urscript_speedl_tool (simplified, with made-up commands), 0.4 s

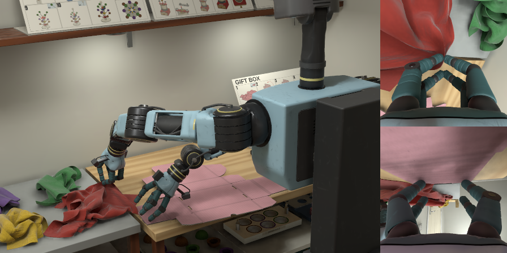R -168 797 1558, -70 69 -20, 29 1 -96, 65, tips 19 -41 131, 19 40 131, -19 41 131, -19 -41 131. L -312 779 1753, -33 88 33, -61 -47 64, 0, tips 16 6 129, 19 -8 130, -19 -5 128, -19 5 129. Base. Camera 827, -1 32 95, 100 3 0

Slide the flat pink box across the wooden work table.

right: speedl(in_tool([-0.001, -0.001, 0.001, 0.00, 0.00, 0.00]), a=5)
right: rq_move(84)
right: set_thumb([0.000, 0.000, 0.000])
right: set_index([0.000, 0.003, 0.000])
right: set_middle([0.000, 0.000, 0.000])
right: set_ring([0.000, 0.000, 0.000])
left: speedl(in_tool([-0.007, 0.024, -0.026, -0.01, -0.01, -0.01]), a=5)
left: rq_move(255)
left: set_thumb([0.000, 0.000, 0.000])
left: set_index([0.000, 0.000, 0.000])
left: set_middle([0.000, 0.000, 0.000])
left: set_ring([0.000, 0.000, 0.000])
set_base([0.000, 0.000, 0.000])
